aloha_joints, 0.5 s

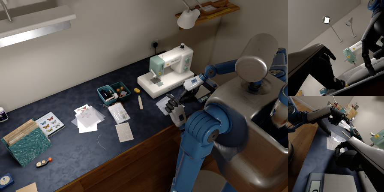R joints 60 65 -91 113 87 -31 -32, 573 -233 7, 3 7 -100, 36 93 7, 0, tips 46 110 134, 41 156 172, 8 57 91, -14 53 84, -31 54 77. L joints -7 11 -49 98 53 59 -59, 576 -30 79, 99 -3 -14, -14 -5 -99, 68, tips 21 -6 177, 21 -127 178, 9 -62 106, -14 -57 94, -31 -56 84. Torso joints 380. Camera -285 831 1328, 57 -42 -70, -57 -82 3
[-0.119, 0.197, -0.856, 1.707, 0.932, 1.030, -1.037, 0.50, 0.021, -0.006, 0.177, 0.021, -0.127, 0.178, 0.009, -0.062, 0.106, -0.014, -0.057, 0.094, -0.031, -0.056, 0.084, 1.041, 1.141, -1.590, 1.966, 1.527, -0.537, -0.558, 0.00, 0.046, 0.110, 0.134, 0.041, 0.156, 0.172, 0.008, 0.057, 0.091, -0.014, 0.053, 0.084, -0.031, 0.054, 0.077, 0.380]

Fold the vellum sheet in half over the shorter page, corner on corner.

[-0.130, 0.207, -0.842, 1.720, 0.926, 1.017, -1.076, 0.49, 0.021, -0.006, 0.177, 0.021, -0.127, 0.178, 0.009, -0.062, 0.106, -0.014, -0.057, 0.094, -0.030, -0.056, 0.085, 1.044, 1.138, -1.592, 1.966, 1.513, -0.544, -0.546, 0.00, 0.047, 0.111, 0.134, 0.041, 0.153, 0.173, 0.008, 0.057, 0.091, -0.014, 0.054, 0.083, -0.031, 0.054, 0.077, 0.380]
